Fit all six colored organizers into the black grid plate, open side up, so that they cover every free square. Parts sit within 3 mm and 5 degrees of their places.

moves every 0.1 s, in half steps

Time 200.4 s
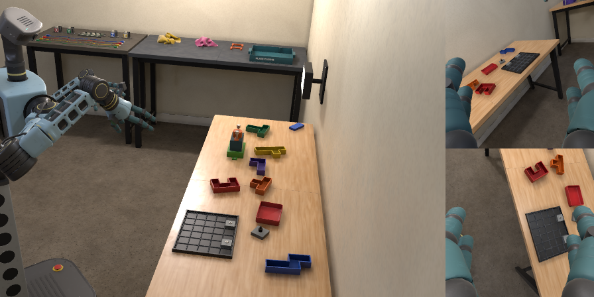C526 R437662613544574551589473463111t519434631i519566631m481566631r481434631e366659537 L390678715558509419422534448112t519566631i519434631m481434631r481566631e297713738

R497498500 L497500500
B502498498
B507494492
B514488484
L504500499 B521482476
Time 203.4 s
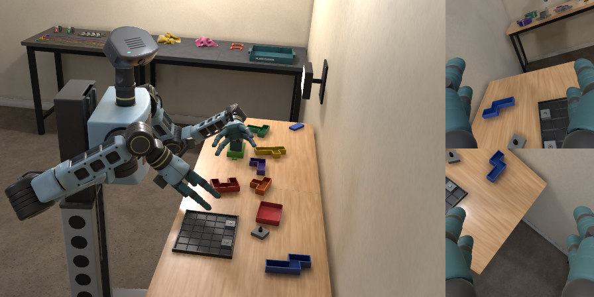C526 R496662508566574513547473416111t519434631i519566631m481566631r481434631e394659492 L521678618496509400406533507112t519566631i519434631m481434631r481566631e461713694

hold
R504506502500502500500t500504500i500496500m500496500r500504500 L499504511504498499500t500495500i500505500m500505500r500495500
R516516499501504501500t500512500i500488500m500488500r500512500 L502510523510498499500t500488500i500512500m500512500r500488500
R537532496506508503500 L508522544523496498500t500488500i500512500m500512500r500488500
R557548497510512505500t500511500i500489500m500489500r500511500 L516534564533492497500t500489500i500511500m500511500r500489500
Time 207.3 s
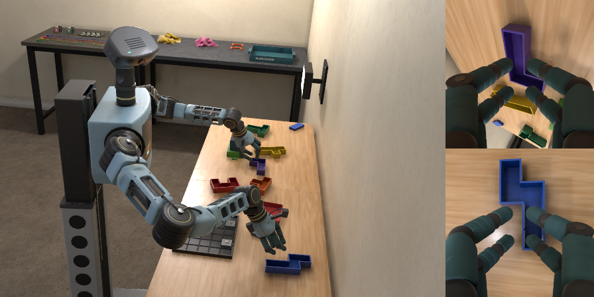C526 R559737555550586504495507400013t519485631i519515631m481515631r481485631e480678496 L549737714546587520411543516013t519515631i519485631m481485631r481515631e448691722

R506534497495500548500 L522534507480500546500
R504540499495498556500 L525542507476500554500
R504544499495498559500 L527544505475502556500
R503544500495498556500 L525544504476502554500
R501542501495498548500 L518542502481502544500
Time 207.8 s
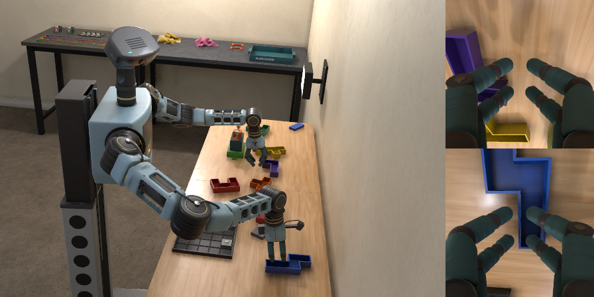C526 R560746554515599501494502400013t519485631i519515631m481515631r481485631e490679507 L553746715511599505401511512013t519515631i519485631m481485631r481515631e468694712

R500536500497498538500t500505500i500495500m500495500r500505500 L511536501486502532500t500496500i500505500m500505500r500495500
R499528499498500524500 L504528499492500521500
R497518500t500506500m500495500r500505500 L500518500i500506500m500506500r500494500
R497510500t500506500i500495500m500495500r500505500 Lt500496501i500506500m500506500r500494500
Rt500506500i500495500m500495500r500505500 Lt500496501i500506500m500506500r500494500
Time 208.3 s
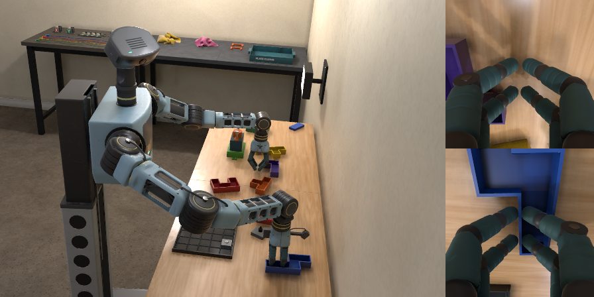C526 R560751554501600500494500400001t519492632i519509631m481509631r481491631e495681516 L554751715499600500401499512002t519510631i519492631m481492631r481508631e479691704

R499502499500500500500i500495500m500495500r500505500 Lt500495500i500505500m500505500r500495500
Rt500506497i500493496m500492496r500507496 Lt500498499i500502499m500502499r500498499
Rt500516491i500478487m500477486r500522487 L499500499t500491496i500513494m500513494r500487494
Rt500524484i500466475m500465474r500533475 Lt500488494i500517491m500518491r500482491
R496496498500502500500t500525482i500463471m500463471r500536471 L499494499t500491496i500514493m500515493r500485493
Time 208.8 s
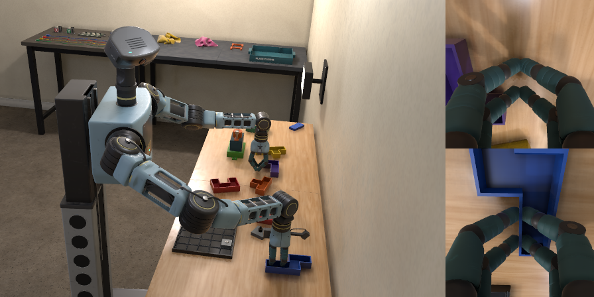C526 R560752554500600500494500400000t519495630i519507630m481507630r481494630e495681516 L554752715499600500401499512000t519506631i519495631m481495631r481505631e479691704

R491486502500508500500t500525483m500464472r500535472 L497486500t500498498i500504496m500505496r500495496
R481470506500520500500t500524484 L497472500t500507500i500493499m500493499r500507499
R468452516500538500500 L496454498t500510500i500489500m500489500r500511500
R452440522500558500500 L496438498502500493500i500490501
R438432530500578500500 L496424498506496486500m500494501r500506501
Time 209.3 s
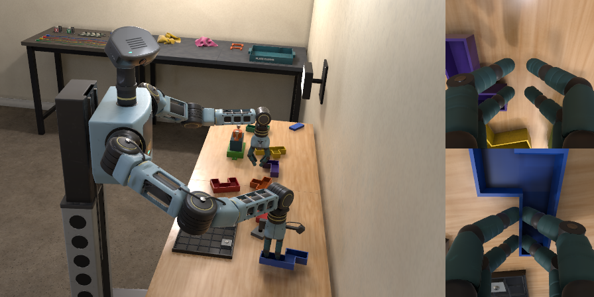C526 R555744557500600499472500404000t519495630i519507630m481507630r481494630e494679513 L554744715501600501401501512013t519515631i519486631m481485631r481515631e478690706

R428438536500592500500 L494424500511492471500t500501500
R422450539500600500500 L493432498518486454500i500499500
R423466538501598501500 L492446497523480439500i500501500m500501500r500499500
R428480534501590501500 L490458495525474426500i500501500
R439490528501574501500 L490468492517468427500
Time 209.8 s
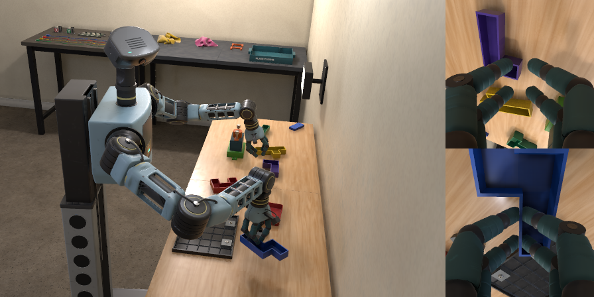C526 R540736565501600500420500441000t519495630i519507630m481507630r481494630e490679507 L554733716535592517406535501014t519516631i519485631m481485631r481515631e462692716

R457494521500556500500 L493476493503462438500
R471496513500536500500 L496482493491460454500
L499488496486466472500
L497492497488476487500
hold
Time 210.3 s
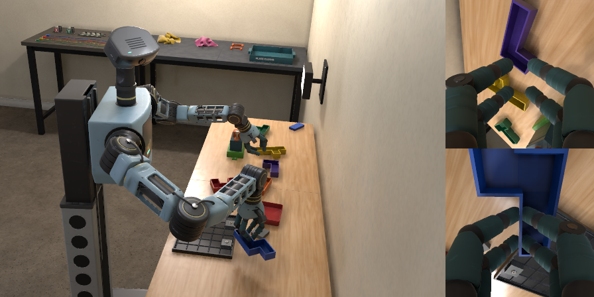C526 R536736567501600500409500458000t519495630i519507630m481507630r481494630e489680506 L554729715553582523421557479014t519516631i519485631m481485631r481515631e451694719

hold
L499498499499498499500
hold
hold
B500501499
B497505492
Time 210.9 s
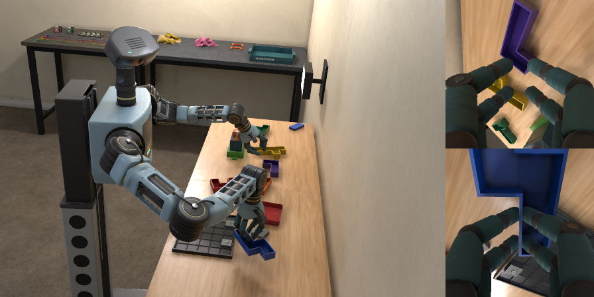C526 R536736567500600500409500458000t519495630i519507630m481507630r481494630e489680507 L554729715553582523421557477014t519516631i519485631m481485631r481515631e451695719

B493513478
R496498501 B489522461
B486530448
B483536438
B481540431
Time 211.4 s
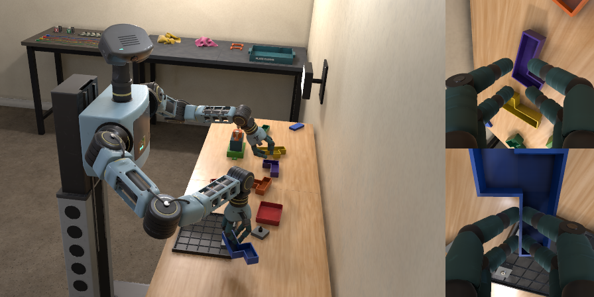C526 R523736562500600500404500472000t519495630i519507630m481507630r481494630e468680510 L563729706556582514419557489014t519516631i519485631m481485631r481515631e462695726

B481542428
B482541430
B483537436
B485531446
B488524458
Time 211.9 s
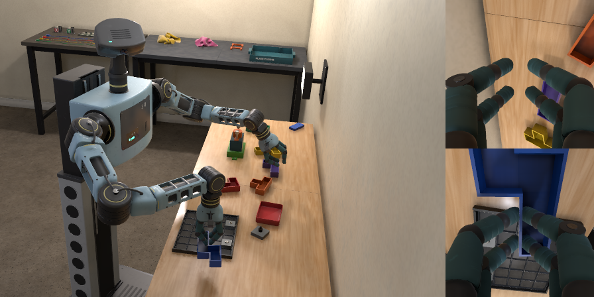C526 R502736560500600499400500497000t519495630i519507630m481507630r481494630e435680521 L575730689557582500418557509014t519516631i519485631m481485631r481515631e482695732

Rt500523485i500463470m500464471r500535473 B493515473
L497498497 B497506488
hold
hold
hold
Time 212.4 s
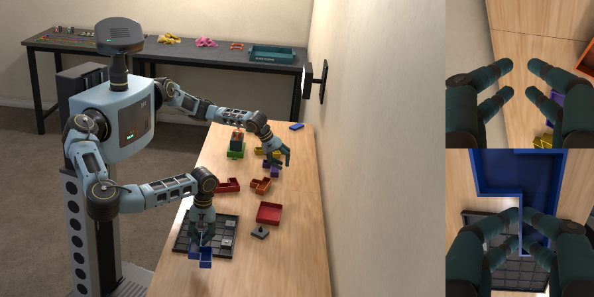C526 R497736559500600500400500502000t519495630i519507630m481507630r481494630e429680524 L577730684557582498419557513014t519516631i519485631m481485631r481515631e486695733

hold
hold
hold
hold
R499498487500502500500 L490496507500500503500
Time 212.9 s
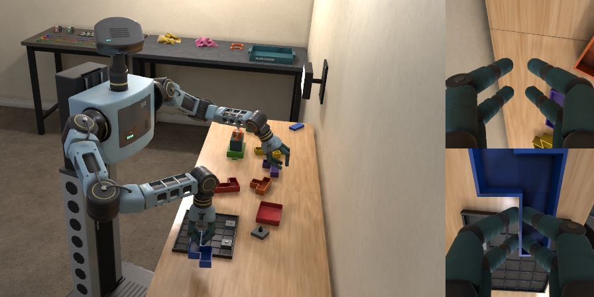C526 R497736559500600499400500501000t519495630i519507630m481507630r481494630e429680524 L577730684557582498419557513014t519516631i519485631m481485631r481515631e486695733

R501498472 L479494519501500507500
R505498444500506500500 L460490539502498514500
R509498418500510500500 L441488557505498523500
R512498400499512499500 L422482574506498530500
R512498397499512499500 L410480585507498534500
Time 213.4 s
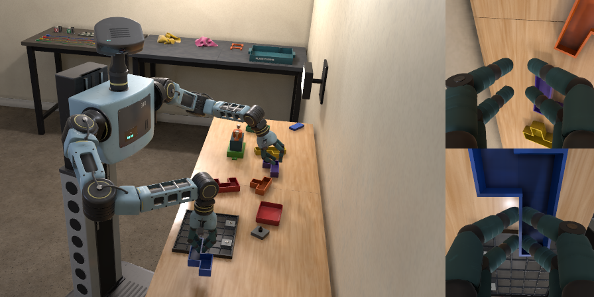C526 R499736548500600500400500506000t519495630i519507630m481507630r481494630e426679523 L569728693549587500414548514014t519516631i519485631m481485631r481515631e482689740

R510498413499510499500 L408480587508498536500
R507498437 L416480580508498533500
R503498462 L434484561506498527500
L451488545505498520500
L470494527
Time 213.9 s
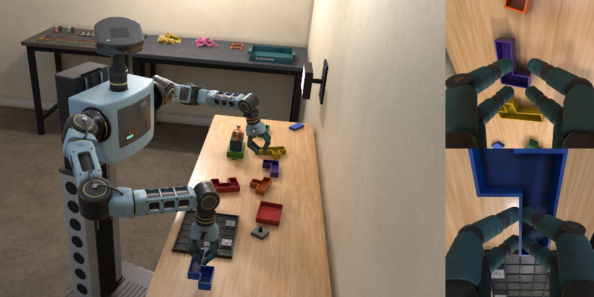C526 R500736535500600500401500510000t519495630i519507630m481506630r481494630e424678521 L555725707531595504406530514014t519516631i519485631m481485631r481515631e474683747

hold
hold
L496498501
hold
hold
L500504500500500503500
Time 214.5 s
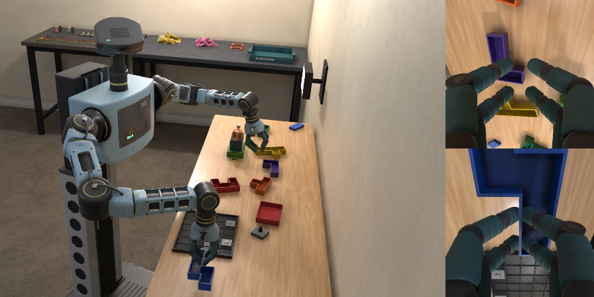C526 R500736535500600499401500510000t519495630i519507630m481506630r481494630e424678521 L553725709528596505405527514014t519516631i519485631m481485631r481515631e473683748

L507512502498500504500
L517524504498500510500
L525534504498500513500
L535546506496498517500
L542554510496498520500
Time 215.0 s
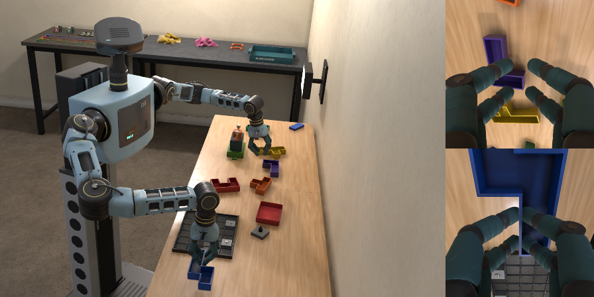C526 R500736535500600499401500510000t519495630i519507630m481506630r481494630e424678521 L557730709521598504403520514014t519516631i519485631m481485631r481515631e479680746

L546560512495498521500
L546562509495498521500
L545564505495498521500
L541564503496500520500
L533558500496500517500
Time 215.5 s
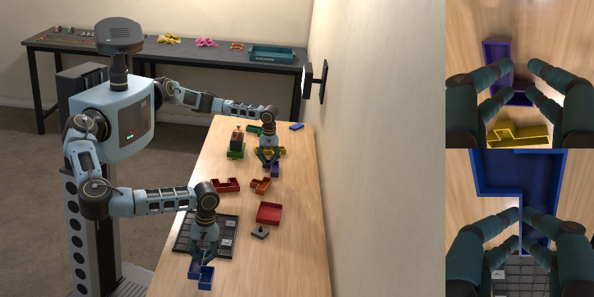C526 R500736535500600499401500510000t519495630i519507630m481506630r481494630e424678521 L566743712506600501401505511014t519516631i519485631m481485631r481515631e490688734

L521552500498500513500t500496500i500504500m500505500r500495500
L513540499
L506528500i500504500m500505500r500495500
Rt500523486 Lt500496500i500504500m500505500r500495500
L497506500t500496500i500504500m500505500r500495500
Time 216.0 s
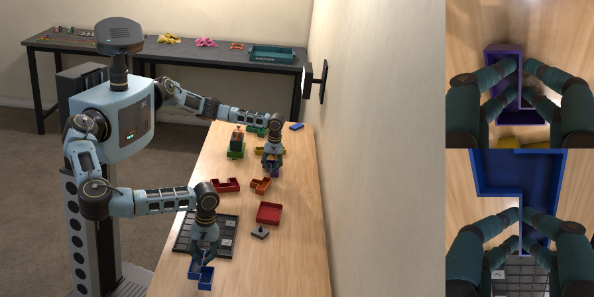C526 R500736535500600499401500510000t519495630i519507630m481506630r481494630e424678521 L569751712500600500401500511006t519511631i519489631m481491631r481509631e494691727

Li500504500m500505500r500495500
Lt500496501i500504501m500500499r500500499
Lt500501500i500501500m500502499r500498499
Lt500491495i500515492m500518491r500482491
Lt500481488i500529480m500532480r500469480
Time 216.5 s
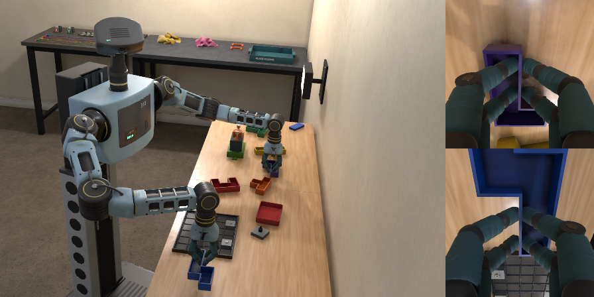C526 R500736535500600499401500510000t519495630i519507630m481506630r481494630e424678521 L569751712500600500401500511000t519508631i519493631m481493631r481508631e494691727

L497498500t500475484i500536471m500539470r500461470
L497492500i500535472
L497488500i500534473
R497498500500502500500 L493476493500506500500
L485460481500514500500
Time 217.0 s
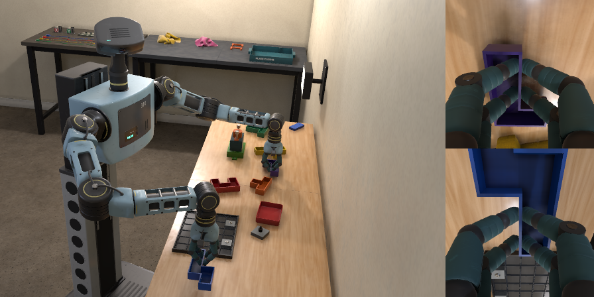C526 R500736535500600499401500510000t519495630i519507630m481506630r481494630e424678521 L569750711500600500401500512000t519507629i519494630m481494631r481506631e494691728

L473444462500528500500
L457432439500544500500
L440434411500564500500
L424442388499582501500
L414458370499594501500
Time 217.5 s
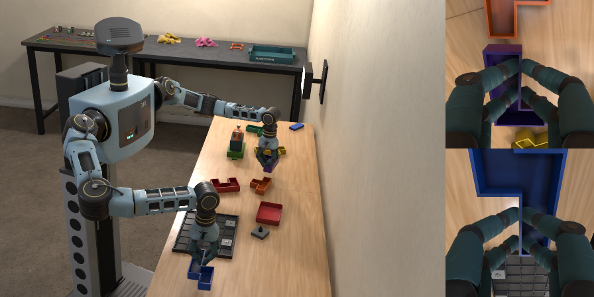C526 R500736535500600499401500511000t519495630i519507630m481506630r481494630e424678521 L561739699501600501410500543000t519507629i519494630m481494631r481506631e491689732

L407474360499602501500
L405488354499604501500
L403496353499606501500
L403498353499608501500
L400500353499608501500
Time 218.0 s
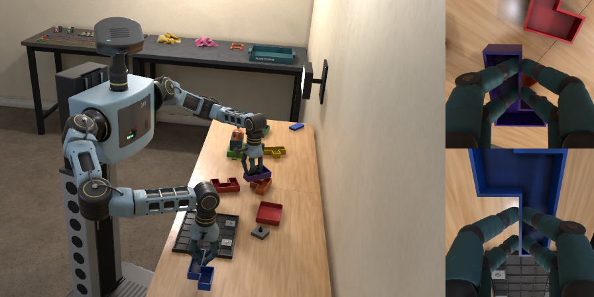C526 R500736535500600499401500511000t519495630i519507630m481506630r481494630e424678521 L542736671501600501460500592000t519507629i519494630m481494631r481506631e492692728

L402500351499608501500
L402500351499608501500e537520422
L403500353499606501500e542514413
L403500353499606501500e545504407
Rt500522486i500463469 L402500354497606500500e544500394
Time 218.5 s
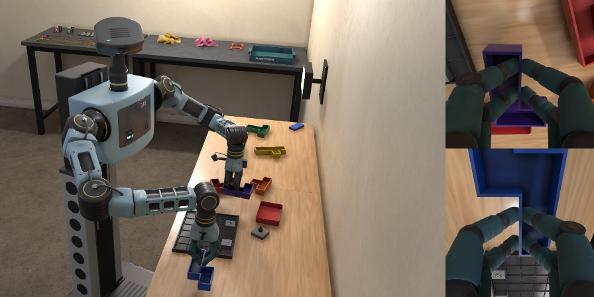C526 R500736535500600499401500511000t519495630i519507630m481506630r481494630e424678521 L522736642500600501532499595000t519507629i519494630m481494631r481506631e499696713

L402500354497608500500e538500384
L403500356497608500500
L405502354497608500500
L405504354497606500500
L406508358499604499500
